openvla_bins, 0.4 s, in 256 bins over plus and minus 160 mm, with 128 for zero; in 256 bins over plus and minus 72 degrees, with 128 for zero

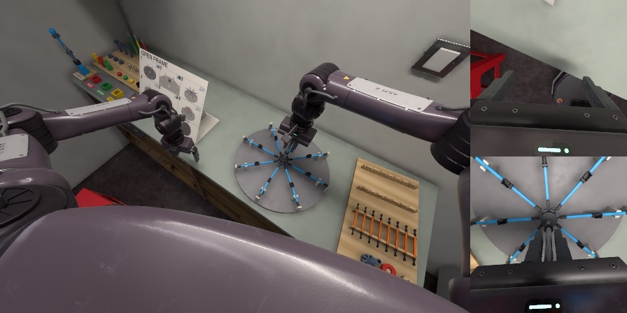R 206 -36 673, 0 51 86, -82 -49 29, 18. L -220 -3 760, 0 51 86, 96 23 -13, 110. Base. Camera 1482, 0 -50 -86

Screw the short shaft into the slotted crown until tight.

128 128 128 128 87 58 42 128 128 128 128 128 128 255 128 128 128
